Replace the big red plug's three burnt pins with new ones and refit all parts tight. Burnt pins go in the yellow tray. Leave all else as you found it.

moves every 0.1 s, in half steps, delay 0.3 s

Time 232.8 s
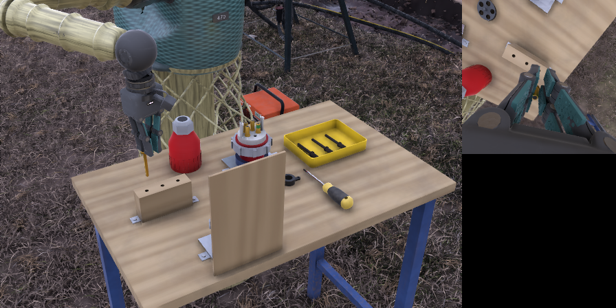C533 R449672528500600500426500432011e347608593

R602484575500510500500
R600484575502512499500e564464471
R600486575502512499500e570464470
R601486573502510499500e573464471
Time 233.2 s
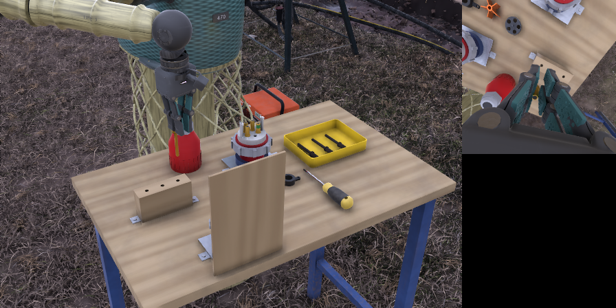C533 R468667542500600499422499438011e355602589

R601484573502510499500e580462473
R603486576502512499500e583462475
R599488574499512498500e587464478
R592492568501510497500e587466483
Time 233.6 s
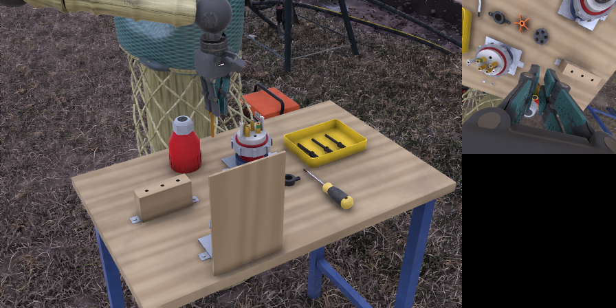C533 R493664560499600500416499445011e375591581

R573504555502508499500e572478485
R551518536e553494487
R525538517e528510489
R507552506e513520490
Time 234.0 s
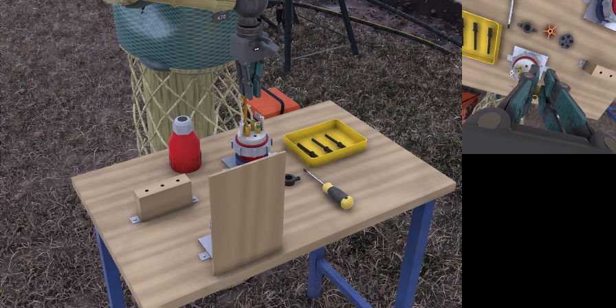C533 R511662574500600500413500451011e390585577

R500554500e507522490
R500542500e501516493
R501524502
hold
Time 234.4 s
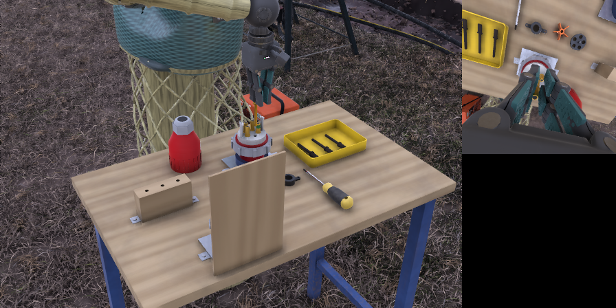C533 R515671577500600500412500452011e398586575

R500498500500502500500
hold
hold
hold
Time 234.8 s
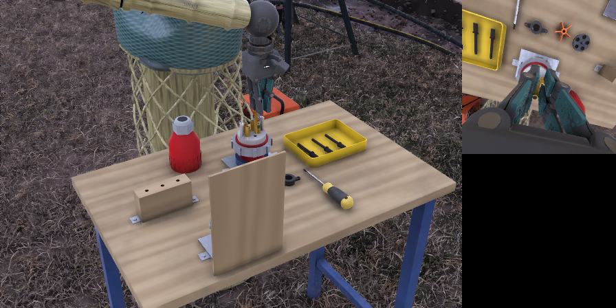C533 R516676577500600500412500452011e399588574

hold
hold
R499500503
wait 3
R500500500
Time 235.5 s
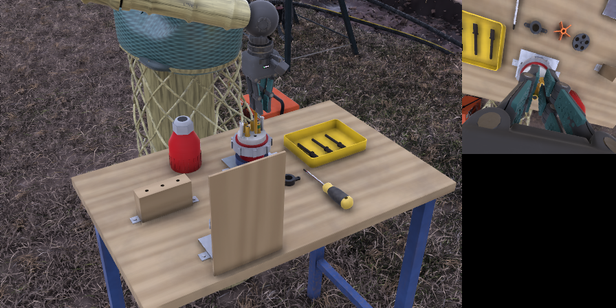C533 R515676577500600500412500453011e398588574

R498504501
R498508501
R500508500
R501508502
R501508502
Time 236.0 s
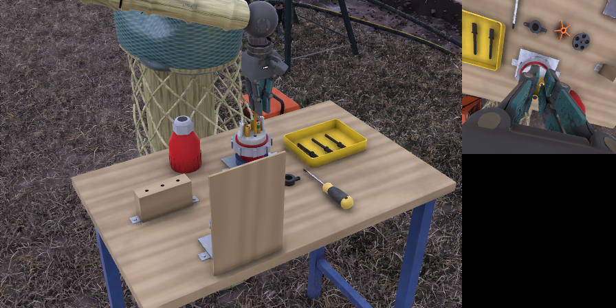C533 R515677577500600500412500453011e398589574

hold
hold
hold
R501516502
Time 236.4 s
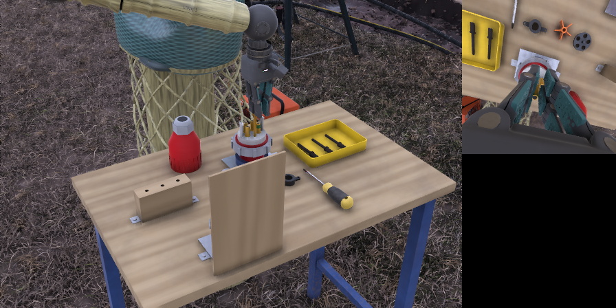C533 R515679577500600500412500453011e399589574

R501534502e506518493
R500550500e507526490
R500558500e508526490
R500550500e509522491
R501538502
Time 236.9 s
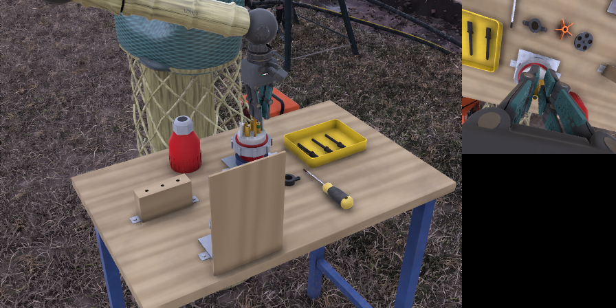C533 R515682577500600500412500453011e399591573

R501524502
R501514502
R500506500
hold
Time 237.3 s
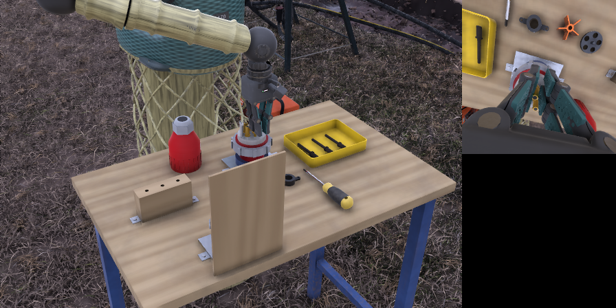C533 R515694577500600500412500453011e402596571

hold
R500500500498500501510
R500500500500500500506
R500500500500498500500
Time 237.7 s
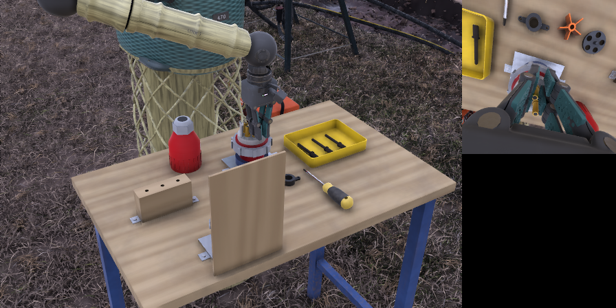C533 R515695577500600501412500453011e402596571

hold
R501490502
R501472502
R501454502e490486507
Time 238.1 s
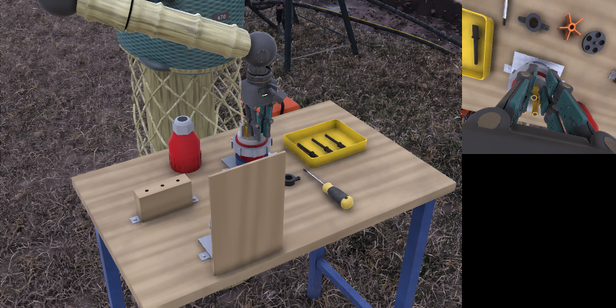C533 R515695577500600500412500453017e402596571

R501446502e488484508
R497452493500490500500e484486507
R491468480500472500500e483494506
R483488464500452500540e479508503
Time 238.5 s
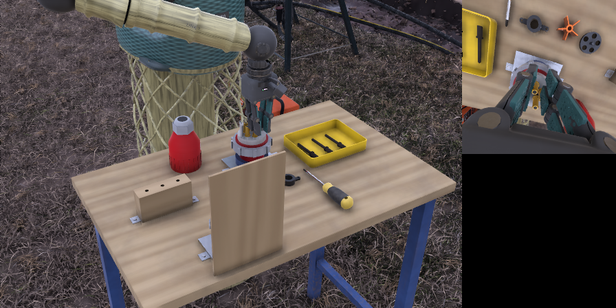C533 R515688577500600500412500452017e400593572

R479502448500432500540e474520501
R475518439500418500540e475530498
R473538435497414499537e474538496
R472558438497414499500e478544495
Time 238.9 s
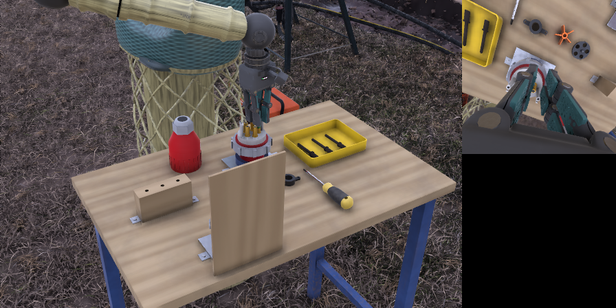C533 R513682573500600500424500436017e396593573

R470578439498414501500e486546493
R472588438498414501500e492546493
R474586444499418498500e497546493
R478574451499430498500e493542494
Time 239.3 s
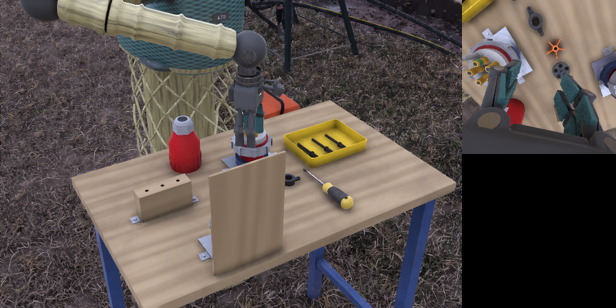C533 R506692557500600500484500401066e391604572

R484552465497452499500
R492530482497472499500
R498512495498486501500
hold
